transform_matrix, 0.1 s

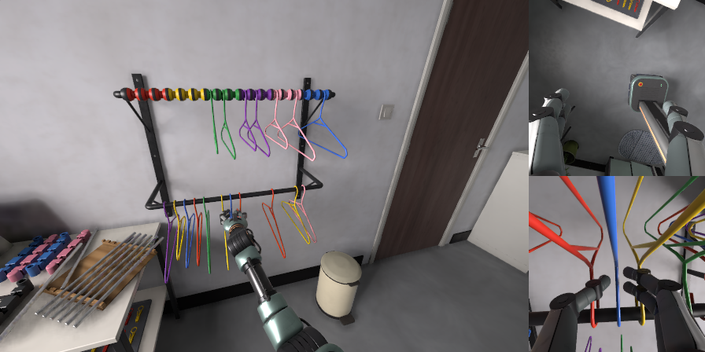R 804 -274 169, 96 -24 -16, 24 97 -1, 17, tips 0 -18 146, 12 17 147, -12 16 147. L 350 400 353, 0 0 -100, 0 -100 0, 126, tips 0 75 145, 12 -74 147, -12 -74 147. Base. Head -30 23. Camera 134 -45 642, 80 -46 -39, -50 -87 0
right matrix: -0.159 0.239 0.958 0.804 0.033 0.971 -0.236 -0.274 -0.987 -0.006 -0.162 0.169; gripper: 0.017; thumb: 0.000 -0.018 0.146; index: 0.012 0.017 0.147; middle: -0.012 0.016 0.147
left matrix: 1.000 0.001 -0.003 0.350 0.001 -1.000 -0.004 0.400 -0.003 0.004 -1.000 0.353; gripper: 0.126; thumb: 0.000 0.075 0.145; index: 0.012 -0.074 0.147; middle: -0.012 -0.074 0.147
base: 0.000 0.000 0.000
head: -0.525 0.402

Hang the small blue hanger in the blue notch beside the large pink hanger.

right matrix: -0.161 0.237 0.958 0.805 0.033 0.971 -0.235 -0.275 -0.986 -0.006 -0.164 0.169; middle: -0.012 0.016 0.146
left matrix: 1.000 0.001 -0.002 0.350 0.001 -1.000 -0.003 0.400 -0.002 0.003 -1.000 0.353
